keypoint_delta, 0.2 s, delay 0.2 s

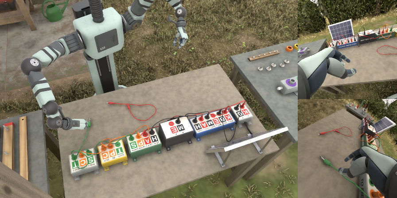R -375 1127 632, -9 94 33, 99 6 10, 14, tips 13 20 104, 13 58 105, 6 37 62, -9 34 56. L 176 984 1124, -42 84 -35, -64 0 77, 14, tips 13 -21 104, 13 -58 105, 5 -37 62, -8 -34 56. Base. Camera 1238, 0 81 58, 100 0 0

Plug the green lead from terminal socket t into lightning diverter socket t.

R499550490509469567518466563i500500500m500500500r500500500 L500500500496500504502500497t500500500i500500500m500500500r500500500 B500500500
